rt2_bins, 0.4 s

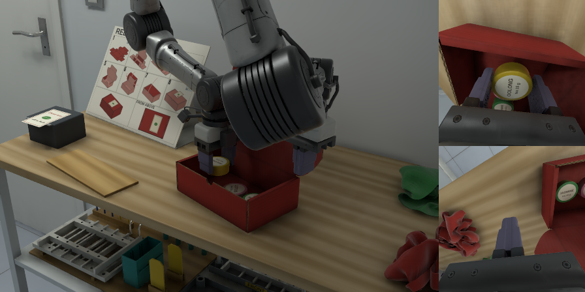R 249 -225 1022, 0 0 -100, -41 91 0, 0. L 158 35 920, 0 0 -100, 92 40 0, 56. Base. Camera -170 -1025 1472, 27 87 -42, 95 -30 0

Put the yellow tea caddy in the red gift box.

0 128 128 128 128 128 128 255 128 128 95 128 128 128 59 128 128 128
